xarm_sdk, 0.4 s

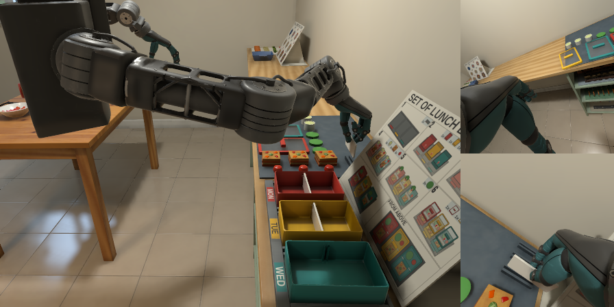R 693 -321 102, 1 0 -100, 85 -53 1, 0, tips 15 40 125, 24 55 126, 6 54 126, -10 40 63. L 381 382 237, 0 0 -100, -100 0 0, 96, tips 15 12 123, 21 -106 124, 4 -106 125, -13 -107 122. Base. Camera -38 -912 495, 43 78 -44, 87 -49 -3
right.set_servo_cartesian([693.3, -320.8, 101.6, 179.4, -0.5, 58.3])
right.set_gripper_position(0)
right.move_thumb(15.3, 40.0, 124.7)
right.move_index(24.1, 55.0, 125.6)
right.move_middle(6.2, 53.8, 125.9)
right.move_ring(-9.9, 40.2, 63.4)
left.set_servo_cartesian([381.0, 382.1, 237.5, -180.0, 0.0, -90.0])
left.set_gripper_position(850)
left.move_thumb(15.0, 12.0, 123.1)
left.move_index(21.1, -105.7, 124.2)
left.move_middle(4.0, -106.2, 125.3)
left.move_ring(-12.6, -106.9, 121.5)
base.move(0.0, 0.0, 0.0)

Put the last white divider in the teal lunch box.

right.set_servo_cartesian([608.4, -352.9, 113.3, 179.0, -0.1, 57.8])
right.move_thumb(16.1, 53.4, 120.1)
right.move_index(23.0, 49.5, 124.0)
right.move_middle(5.6, 46.8, 122.8)
right.move_ring(-9.9, 40.2, 60.4)
left.set_servo_cartesian([380.3, 381.8, 237.3, -180.0, 0.0, -90.0])
